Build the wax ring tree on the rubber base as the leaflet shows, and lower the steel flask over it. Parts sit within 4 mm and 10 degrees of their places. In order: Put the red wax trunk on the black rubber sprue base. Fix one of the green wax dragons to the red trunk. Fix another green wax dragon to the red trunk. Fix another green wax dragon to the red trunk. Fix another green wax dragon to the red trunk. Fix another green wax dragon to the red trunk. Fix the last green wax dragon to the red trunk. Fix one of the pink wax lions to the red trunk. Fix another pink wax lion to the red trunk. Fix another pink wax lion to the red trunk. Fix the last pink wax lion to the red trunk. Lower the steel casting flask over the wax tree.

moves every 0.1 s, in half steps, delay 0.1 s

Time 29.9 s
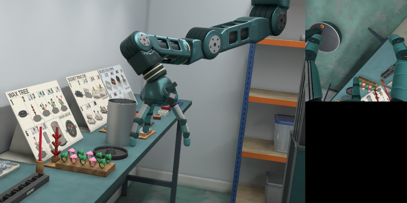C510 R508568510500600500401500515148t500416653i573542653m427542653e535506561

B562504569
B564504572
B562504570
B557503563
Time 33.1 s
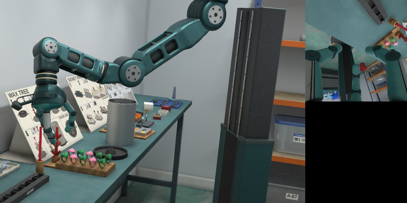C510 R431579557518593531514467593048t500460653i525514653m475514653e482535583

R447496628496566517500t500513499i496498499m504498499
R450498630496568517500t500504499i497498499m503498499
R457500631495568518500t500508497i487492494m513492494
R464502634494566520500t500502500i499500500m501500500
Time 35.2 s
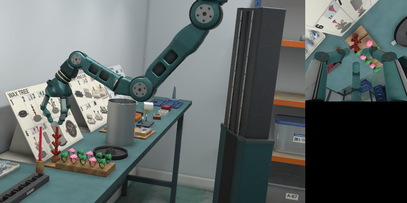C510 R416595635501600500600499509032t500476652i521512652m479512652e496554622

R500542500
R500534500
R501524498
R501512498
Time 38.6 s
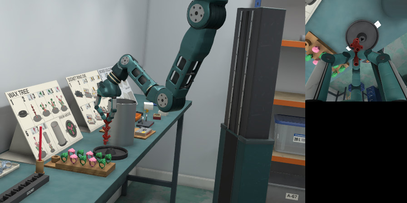C510 R461596674499600500600501509007t500488651i510506651m490506651e522564633

R510506506
R502502501
hold
hold
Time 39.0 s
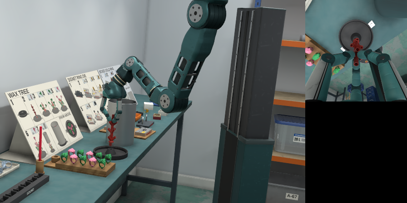C510 R465597677500600500600500508007t500488651i510506651m490506651e524564633

R500502500498504499500
R500506500498508499500
R498508499499510497500
R499510497498508496500
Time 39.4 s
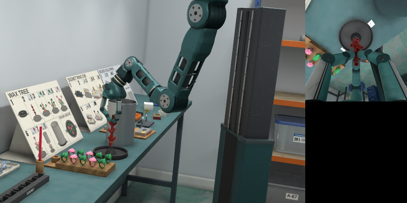C510 R465598677501600499600499505007t500488651i510506651m490506651e524564633

R500510500498506499500
R500510500
R501510498
R500510500
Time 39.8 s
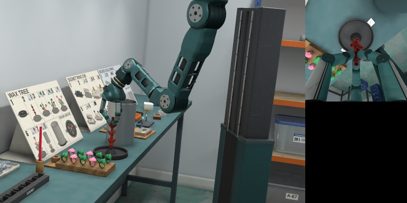C510 R465600676502600498600498501007t500488651i510506651m490506651e524564632

R500510500
R500510500
R500510500
R500510500
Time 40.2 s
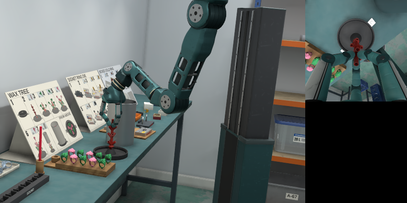C510 R465603676502600498600498501007t500488651i510506651m490506651e525565632

R500508500
R500508500
R500506500
hold
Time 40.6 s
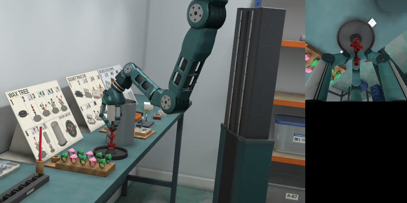C510 R465604676502600498600498501007t500488651i510506651m490506651e525565631

hold
Rt500497499i503501500m497501500
hold
Rt500497500
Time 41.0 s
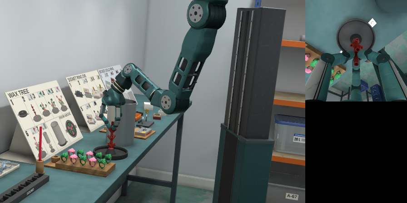C510 R465605676502600498600498501010t500487651i511507651m489507651e525565631

Rt500495500i503501500m497501500
Rt500496502
Ri503501500m497502500
Rt500498502i503502500m496502501
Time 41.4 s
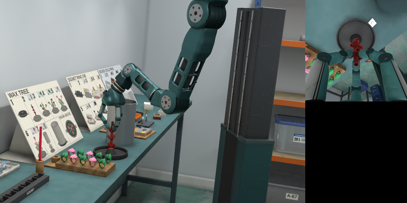C510 R465605676502600498600498501018t500481652i514508651m486508651e525565631

Ri503502500m496502501
Ri504502500m496503501
Ri504502501m496502501
Ri505503501m496502501
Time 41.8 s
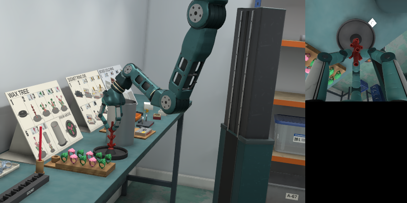C510 R465605676502600498600498501026t500480653i518511651m481511652e525565631

Ri505503502
R500498500i507504502
R500486500i506503501
R500470500
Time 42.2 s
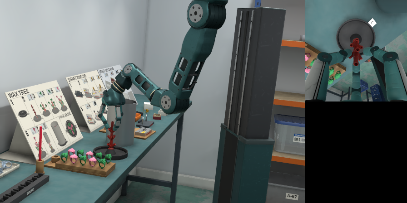C510 R465604676502600498600498501032t500480653i524514653m479512652e525565631

R499458502
R496454500500498500500
R481458488498488499500
R467466474495476497500
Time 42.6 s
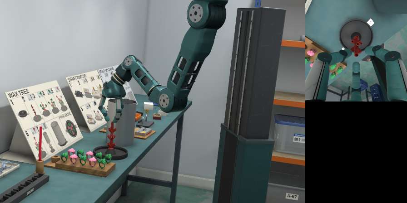C510 R464595676501600498600499503034t500480653i527516653m479512652e523564633

R459486457487466494500
R455510440479460492500
R464538422470458488500
R474558410462460485500
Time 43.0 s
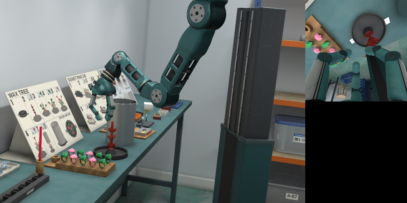C510 R455596662511598485594495534034t500480653i527516653m479512652e513560637

R482564405460466484500
R485562408464470486500
R491554418470478491500
R496544436477486495500
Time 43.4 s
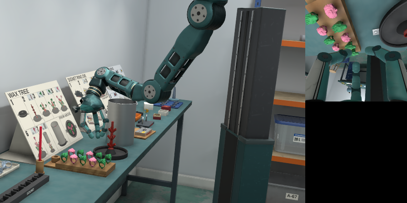C510 R452609642528589464583496555034t500480653i527516653m479512652e506557636

R501532461487494499500
R506522480494498501500
R505514492
R501504498500500500500
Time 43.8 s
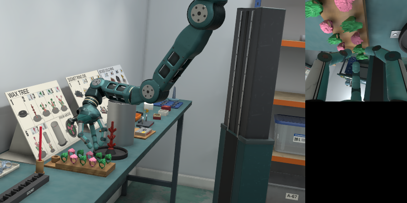C510 R453615635530587460581499558034t500480653i527516653m479512652e506557635

R500500500
hold
Rt500502500
hold
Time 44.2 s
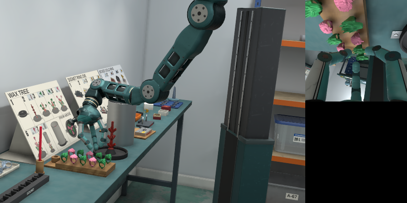C510 R453615635530586460581499558033t500481653i527516653m479512652e506557635

hold
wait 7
R503508495
R506518490
R509526487502502501500
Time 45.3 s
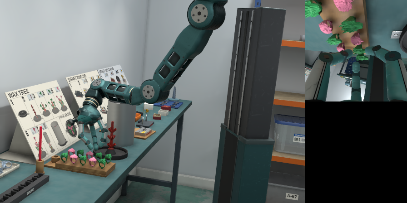C510 R453615635530586460581499558033t500482653i527516653m479512652e506557635

R509528487
R508524488
R506520490
R504512493
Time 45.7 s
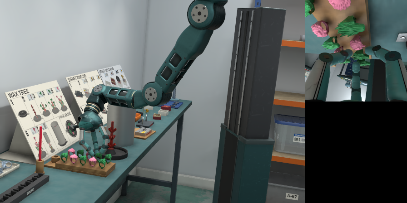C510 R455621632529587460582499558033t500482653i527516653m479512652e509559632

R501504498
hold
hold
Rt500505500i495497500m504498500
hold
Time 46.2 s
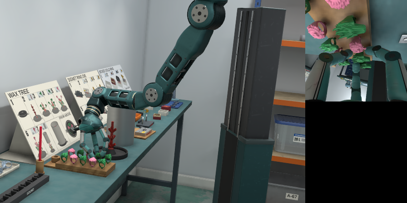C510 R455622632529587460582499558031t500483653i526515653m479512652e509559632

Rt500506500m504497500
Rt500501500i495497500m501500500
Ri495497500
Rt500504498i498499499m504498498
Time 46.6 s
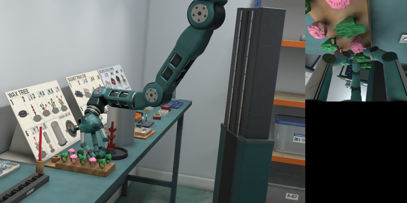C510 R455622632529587460582499558025t500486653i522513653m481511653e509559632

Rt500505498i498499498m505497498
hold
hold
hold
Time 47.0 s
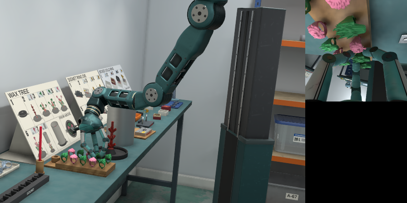C510 R455622632529587460582499558023t500487653i522512652m481511653e509559632

R500492500
R500478500
R501468503502496501500
R503464507510488504500
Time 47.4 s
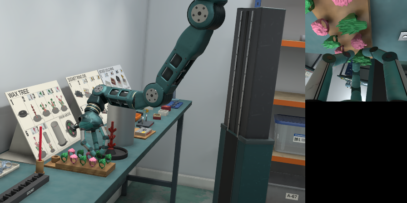C510 R455619632529587460582499558023t500487653i522512652m481511653e509559632

R503468514518476509500
R503476521525462516500
R502486527532452520500
R499492531538446522500
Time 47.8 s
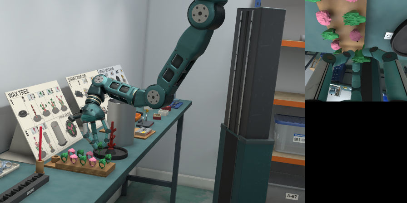C510 R456613636526595481567496574023t500487653i522512652m481511653e510560630

R498498529540442523500
R494502527538440522500
R491504525536438521500
R489504524536438521500
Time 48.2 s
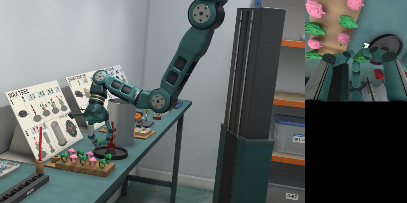C510 R454613645505598521526478594023t500487653i522512652m481511653e515564623

R486506522536436518500
R485506519535436515500
R486506515536436511500
R487506513535434508500
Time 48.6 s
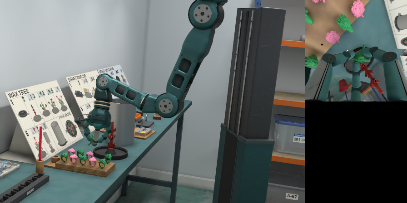C510 R451614649481589541489457590023t500487653i522512652m481511653e520566620

R485506512535434505500
R486504510534434503500
R487502509534434498500
R488502507535434494500i498500500m504496498
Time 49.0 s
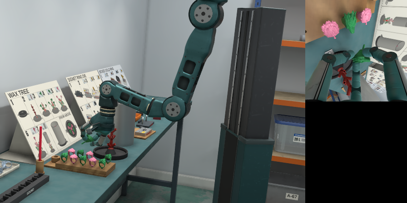C510 R446615652453575546449434555023t500487653i522512652m481511653e528568616

R488500507535434489500
R491500506535434487500
R491498506534436484500
R491494506535438479500
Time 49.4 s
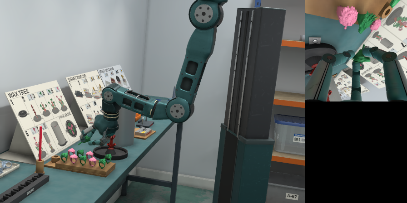C510 R444615653439569538429431511023t500487653i522513652m481511653e530568615

R494494506534438477500
R495494508533438474500
R498494511534440469500
R501494510533442467500
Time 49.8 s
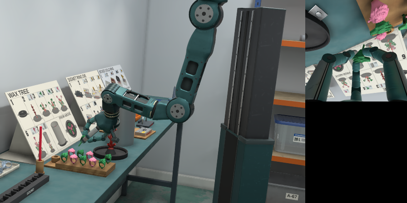C510 R443613655436573526425449459023t500487653i522513652m481511653e530568615

R502494511533444464500
R504494512532446461500i498500499m504496498
R507494512531446458500i498500499m504496498
R509494513530448457500i498500499m504496498
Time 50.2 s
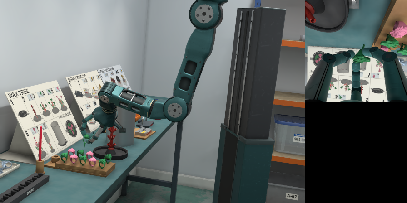C510 R444612658451585520445489417023t500487653i522513652m481511653e527568616

R512496515529450454500i498500500m504496498
R515496514528450452500i498500500m504497498
R515496514528450452500i498500500m504497498
R515496514527452451500i497500499m504497498
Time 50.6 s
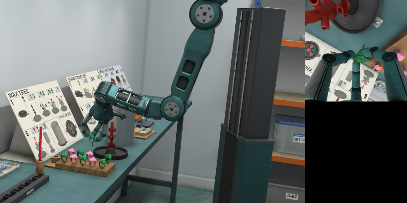C510 R447611661471593525477518404023t500487653i522513653m481511653e524567616

R516496515527454451500i497500499m504497498
R515498517525456454500i497500499m504497498
R513500513520462458500i498500500m504496499
R511502512517470466500i498500500m504496499
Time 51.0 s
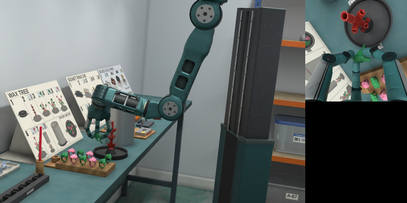C510 R451611665497592538525538411023t500487653i522513652m481511653e522567615

R510506511512480477500i498500500
R511510509506488487500i497500499m504496498
R509510508t500503499i497500499m504496498
Ri497500499m504496498
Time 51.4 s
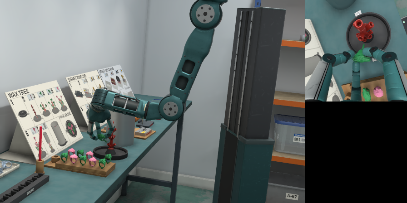C510 R453613667504590544539539417023t500487653i522512653m481511653e523567615

Ri498500499m504497498
Ri498500499m504497498
Ri498500500m504497498
R502502501502502501500i498500500m504497498
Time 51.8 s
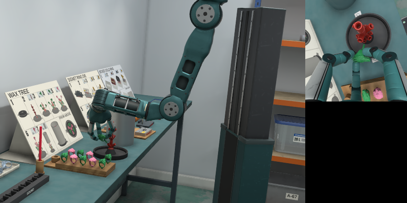C510 R454613667503590544538539417023t500487653i522512652m481511653e523567615

R502504504506504506500i498500499m504497498
R506508506506506506500i498500499m504497498
R507510507505504503500i498500499m504497498
R506510506504502500500i498500499m504497498
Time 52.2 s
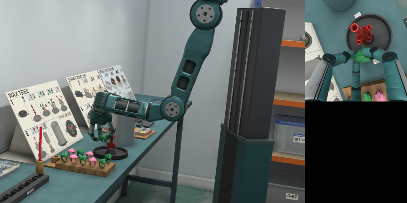C510 R454614668502588547535543417023t500487653i522513652m481511653e524567615

R507510504504500498500i498500499m504497498
R505510503504500498500i498500499m504497498
R504510505504500498500i498500500m504496499
R504508505504500498500i498500500m504496498
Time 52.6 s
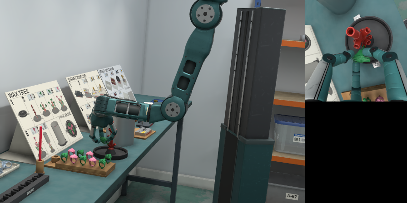C510 R456616670503587550535546418023t500487653i522513652m481511653e525567615

Ri498500500m504496498
Ri498500500m504496498
Ri498500499m504497498
Ri498500499m504497498
Rt500499500i501501500m499501500
hold
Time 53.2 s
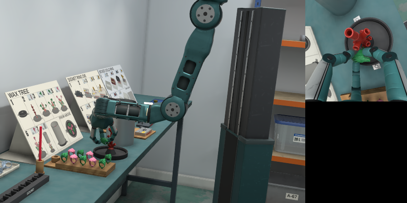C510 R456617670504586551535546419023t500487653i522513652m481511653e525567615

Rt500499500
Rt500499500m499501500
hold
Rt500499500i501501500
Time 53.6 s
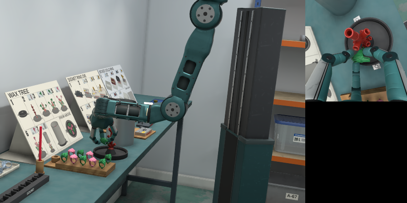C510 R456617670504586551535546419026t500485653i523513652m480512653e525567615

Rt500499500
Rm499501500
Rt500499500i501501500
hold
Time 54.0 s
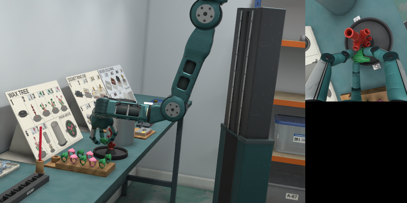C510 R456617670504586550535546419029t500484653i524514652m479512653e525567615

Ri501501500
Rt500499500i501501500m499501500
hold
R500492496t500497499i502501500
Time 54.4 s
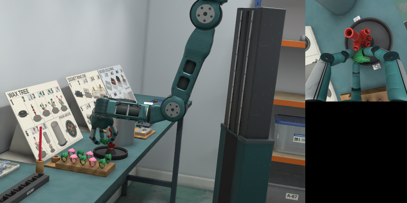C510 R456617670504586551535546419031t500483653i525514652m478513653e525567615

R499480487i502501500m499501499
R497472482
R498468480499502502500
R497474479494506506500
